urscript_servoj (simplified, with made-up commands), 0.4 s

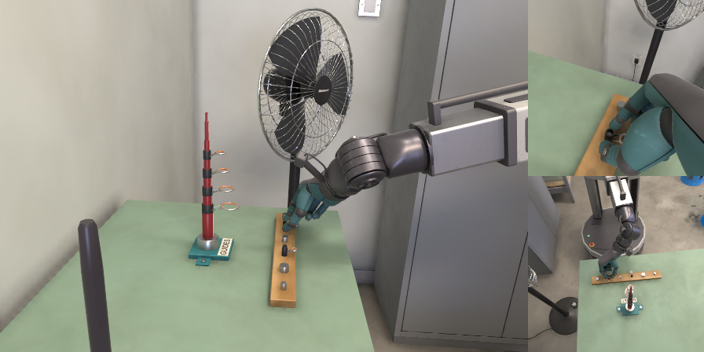R joints -21 76 102 -48 -62 127, 713 115 31, 49 11 -86, 21 -98 0, 3, tips 15 31 122, 16 62 122, 6 36 87, -9 31 78, -19 32 70. Torso joints 577. Camera 561 912 404, 24 -92 -32, -96 -26 3
servoj([-0.3591, 1.3273, 0.102, -0.8340, -1.0836, 2.2132])
rq_move(247)
set_thumb([0.015, 0.031, 0.122])
set_index([0.016, 0.062, 0.122])
set_middle([0.006, 0.036, 0.087])
set_ring([-0.009, 0.031, 0.078])
set_little([-0.019, 0.032, 0.070])
set_torso([0.577])

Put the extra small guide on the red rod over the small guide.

servoj([-0.3597, 1.3244, 0.103, -0.8350, -1.0819, 2.2157])
rq_move(255)
set_thumb([0.015, 0.038, 0.122])
set_index([0.016, 0.065, 0.123])
set_middle([0.006, 0.036, 0.086])
set_ring([-0.009, 0.031, 0.077])
set_little([-0.018, 0.033, 0.071])
